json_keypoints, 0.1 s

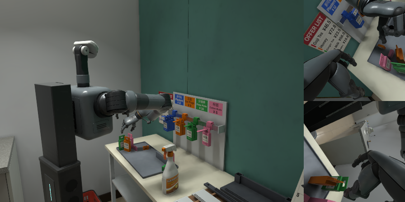R 454 138 173, 9 55 -83, -95 30 10, 43, tips 17 6 124, 27 86 125, 6 44 75, -13 40 67. L 541 278 232, 13 12 -98, -70 71 0, 43, tips 16 -6 124, 27 -87 125, 6 -44 75, -13 -40 66. Base. Camera -525 -975 667, 74 65 -18, 66 -75 -2
{"right": {"points": [443.9, 72.2, 272.4, 484.4, 128.9, 169.8, 424.6, 147.6, 175.9], "thumb": [16.9, 5.6, 123.7], "index": [27.2, 86.3, 124.9], "middle": [5.6, 43.7, 74.6], "ring": [-13.1, 40.1, 66.6]}, "left": {"points": [526.3, 263.1, 350.1, 519.1, 300.4, 232.0, 563.7, 255.4, 232.0], "thumb": [16.5, -5.6, 123.6], "index": [27.2, -86.8, 125.4], "middle": [5.6, -44.1, 74.9], "ring": [-13.1, -40.4, 66.4]}, "base": [0.0, 0.0, 0.000]}

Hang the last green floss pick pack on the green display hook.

{"right": {"points": [450.9, 116.9, 259.7, 489.1, 176.8, 158.0, 428.3, 192.3, 163.7], "thumb": [17.0, 5.7, 123.7], "index": [27.5, 86.0, 124.8], "middle": [5.6, 43.7, 74.7], "ring": [-13.3, 40.0, 65.9]}, "left": {"points": [526.2, 262.8, 350.1, 518.8, 300.3, 232.0, 563.7, 254.9, 232.0], "thumb": [16.5, -5.7, 123.7], "index": [27.4, -87.2, 125.3], "middle": [5.6, -44.1, 75.0], "ring": [-13.3, -40.4, 66.1]}, "base": [-0.1, 0.0, 0.000]}
